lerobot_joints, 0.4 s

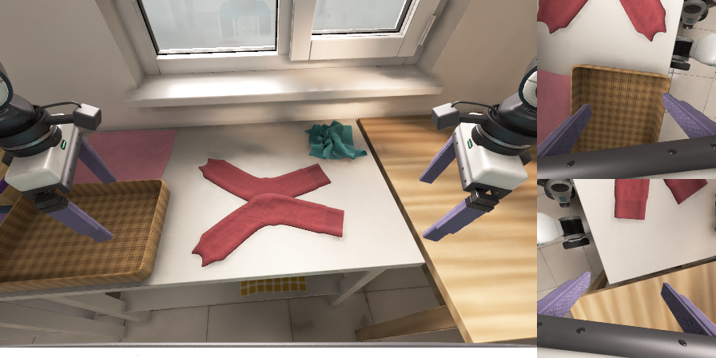R joints 118 69 -119 120 97 -83 -22, 381 -319 916, 0 -1 -100, 94 -34 0, 128. L joints 118 70 -119 120 97 -83 -23, 380 321 916, 0 0 -100, -94 -34 0, 128. Torso joints 336. Base. Head 0 52. Camera 146 0 1298, 61 0 -79, 0 -100 0
{"right_j1.pos": 117.9, "right_j2.pos": 69.2, "right_j3.pos": -119.3, "right_j4.pos": 119.9, "right_j5.pos": 96.8, "right_j6.pos": -83.1, "right_j7.pos": -22.2, "right_grip.pos": 100, "left_j1.pos": 117.9, "left_j2.pos": 70.3, "left_j3.pos": -119.0, "left_j4.pos": 120.2, "left_j5.pos": 96.7, "left_j6.pos": -83.1, "left_j7.pos": -22.8, "left_grip.pos": 100, "t1.pos": 336.0, "forward.pos": 0.0, "left.pos": 0.0, "turn_left.pos": 0.0, "pan.pos": 0.0, "tilt.pos": 52.1}

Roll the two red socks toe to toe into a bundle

{"right_j1.pos": 117.8, "right_j2.pos": 69.3, "right_j3.pos": -119.3, "right_j4.pos": 119.9, "right_j5.pos": 96.7, "right_j6.pos": -83.0, "right_j7.pos": -22.2, "right_grip.pos": 100, "left_j1.pos": 117.6, "left_j2.pos": 69.8, "left_j3.pos": -119.0, "left_j4.pos": 119.9, "left_j5.pos": 96.7, "left_j6.pos": -82.9, "left_j7.pos": -22.8, "left_grip.pos": 100, "t1.pos": 336.0, "forward.pos": 8.4, "left.pos": -0.3, "turn_left.pos": 0.8, "pan.pos": -0.1, "tilt.pos": 52.1}
